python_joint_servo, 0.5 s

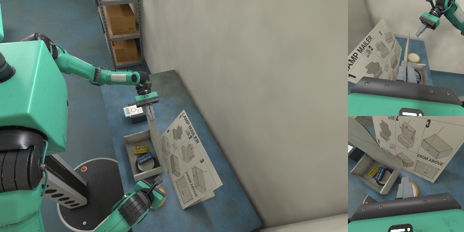R joints -14 40 8 134 -122 73 -17, 443 -290 240, 50 45 -74, 66 -75 -1, 0. L joints 23 29 -34 119 77 -64 142, 480 5 303, 9 -89 -45, -100 -8 -4, 2. Torso joints 822. Base. Camera 384 -505 1039, 22 55 -81, 96 -28 8
right.servo_j([-0.248, 0.693, 0.136, 2.332, -2.135, 1.275, -0.297])
right.gripper.move(0.000)
left.servo_j([0.406, 0.499, -0.592, 2.075, 1.345, -1.125, 2.473])
left.gripper.move(0.002)
torso.move(0.822)
base.move(0.000, 0.000, 0.000)

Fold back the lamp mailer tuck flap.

right.servo_j([-0.244, 0.693, 0.133, 2.329, -2.135, 1.276, -0.296])
left.servo_j([0.218, 0.561, -0.653, 2.215, 0.981, -0.784, 2.024])
left.gripper.move(0.000)
